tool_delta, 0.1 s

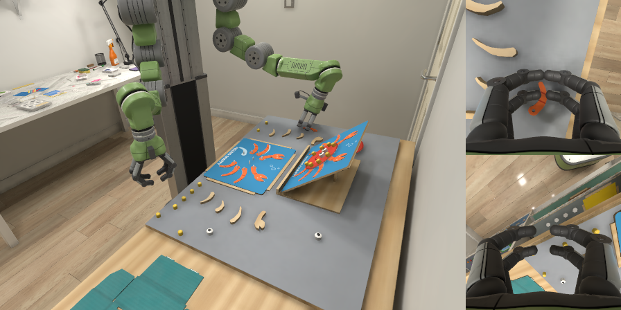R -263 506 695, 0 100 0, 87 0 49, 19, tips 18 -17 130, 18 17 130, -18 17 131, -18 -18 131. L 267 563 1108, -31 94 13, 38 0 92, 0, tips 18 7 131, 18 -6 132, -18 -11 131, -18 12 131. Base. Camera 580, -3 53 85, 100 6 0

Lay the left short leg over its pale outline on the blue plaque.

R500500500t500500500i500500500m500500500r500500500 L501501501500501500501t500500498i500503497m500503498r500497498 B500500500
